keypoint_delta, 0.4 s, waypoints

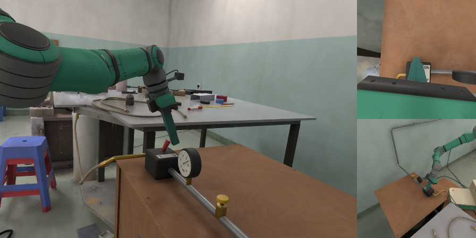R 8 237 762, 35 92 15, 38 0 -92, 0. Camera 1021, 2 21 98, 100 -9 0

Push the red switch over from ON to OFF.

R481495485498499505502499497
